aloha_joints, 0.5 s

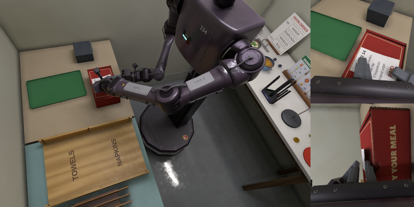R joints -20 15 -41 89 67 1 -70, 414 -235 111, 89 -42 -20, -21 4 -98, 14. L joints 66 -6 -113 53 -17 7 -108, 500 -238 119, 12 -69 -71, -98 -17 0, 0. Torso joints 892. Base. Camera 649 407 1077, -35 -35 -87, -85 50 15
[1.158, -0.108, -1.975, 0.931, -0.302, 0.118, -1.883, 0.00, -0.348, 0.258, -0.716, 1.551, 1.166, 0.013, -1.228, 0.13, 0.892, 0.000, 0.000, 0.000]

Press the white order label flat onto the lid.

[1.151, -0.115, -1.978, 0.914, -0.299, 0.125, -1.887, 0.00, -0.347, 0.258, -0.715, 1.551, 1.165, 0.012, -1.228, 0.13, 0.892, 0.000, 0.000, 0.000]
